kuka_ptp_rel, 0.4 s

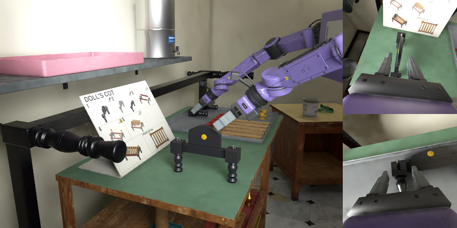R joints 70 62 69 59 44 15 61, 617 -590 804, 66 -24 -71, -34 -94 0, 63. L joints 103 65 51 126 12 45 66, 526 196 950, 70 -25 -67, -34 -94 0, 42. Torso joints 807. Base. Camera 588 1091 1204, 10 -96 -25, -99 -10 -1

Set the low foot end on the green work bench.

R: PTP_REL {A1 -0.03, A2 -0.09, A3 -0.07, A4 -0.15, A5 0.19, A6 -0.10, A7 -0.07}
R: GRIP(22.8)
